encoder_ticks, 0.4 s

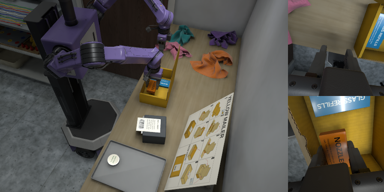R joints 128 17 43 95 -30 -71 -15, 511 -89 870, 0 0 -100, 100 -6 0, 47. L joints 139 23 40 95 -21 -81 61, 519 148 947, 0 0 -100, -6 -100 0, 40. Torso joints 652. Base. Camera 634 -915 1766, -13 63 -76, 98 22 1
3510,2238,2542,3124,1701,1239,1873,47,3630,2315,2499,3125,1806,1130,2740,40,652,0,0,2048

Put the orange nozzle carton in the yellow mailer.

3450,2224,2524,3122,1634,1309,1873,44,3631,2316,2499,3125,1807,1129,2741,40,651,0,0,2048
